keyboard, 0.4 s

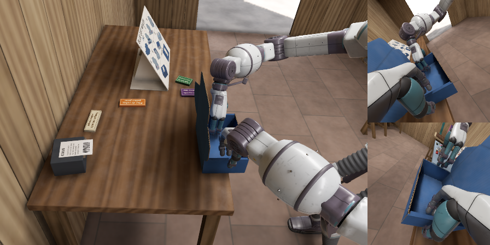R 205 868 943, 3 99 10, -23 11 -97, 37, tips 20 27 153, 30 83 153, 6 85 154. L 214 785 693, -1 100 0, 13 0 -99, 34, tips 21 -31 153, 30 -85 155, 6 -85 154. Base. Camera 1673, 5 67 74, 100 -7 0

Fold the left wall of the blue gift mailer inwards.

R> x15 L> f17 s3
